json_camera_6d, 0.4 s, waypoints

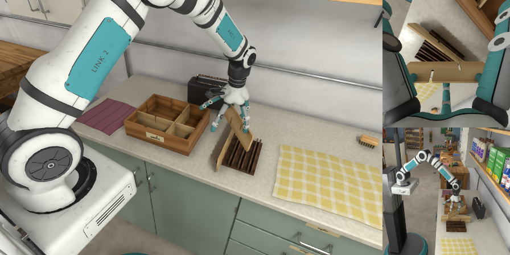R 151 -39 870, -4 76 65, 63 -49 61, 150, tips 0 -119 127, 112 -37 129, 48 69 146, -27 37 150, -81 -24 146. Base. Camera 717, 2 -76 -64
{"arm": {"position": [0.151, -0.039, 0.870], "rotation": [-0.778, -0.434, 0.454, 0.627, -0.489, 0.607], "gripper": 0.150, "thumb": [0.000, -0.119, 0.127], "index": [0.112, -0.037, 0.129], "middle": [0.048, 0.069, 0.146], "ring": [-0.027, 0.037, 0.150], "little": [-0.081, -0.024, 0.146]}, "base": [0.000, 0.000, 0.000]}

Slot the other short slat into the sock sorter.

{"arm": {"position": [0.075, -0.053, 0.890], "rotation": [-0.998, -0.059, -0.015, 0.027, -0.656, 0.754], "gripper": 0.135, "thumb": [0.000, -0.119, 0.127], "index": [0.112, -0.037, 0.129], "middle": [0.046, 0.074, 0.145], "ring": [-0.019, 0.026, 0.148], "little": [-0.084, -0.020, 0.145]}, "base": [0.000, 0.000, 0.000]}
